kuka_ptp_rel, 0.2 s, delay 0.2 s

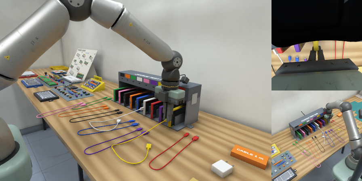R joints 18 41 -2 83 1 57 -21, 597 -204 53, -2 0 -100, 0 -100 0, 6. Torso joints 486. Base. Camera 90 -596 344, 63 73 -28, 76 -65 1

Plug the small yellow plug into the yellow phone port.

PTP_REL {A1 0.42, A2 -1.13, A3 0.15, A4 1.91, A5 0.24, A6 -0.71, A7 -0.36}
GRIP(19.9)
